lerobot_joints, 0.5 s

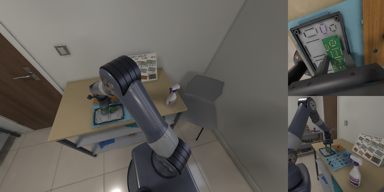R joints -36 46 80 0 54 -54, 462 295 38, 0 0 -100, 100 0 0, 43. Torso joints 429. Base. Camera 15 136 675, 61 -16 -77, -25 -97 0
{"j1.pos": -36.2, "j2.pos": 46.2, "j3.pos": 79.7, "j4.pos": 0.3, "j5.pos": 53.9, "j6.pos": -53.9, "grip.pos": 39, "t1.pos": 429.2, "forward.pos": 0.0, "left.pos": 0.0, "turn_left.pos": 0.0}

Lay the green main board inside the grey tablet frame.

{"j1.pos": -36.1, "j2.pos": 47.8, "j3.pos": 79.9, "j4.pos": 0.3, "j5.pos": 52.1, "j6.pos": -53.9, "grip.pos": 33, "t1.pos": 429.2, "forward.pos": 0.0, "left.pos": -0.1, "turn_left.pos": 0.0}
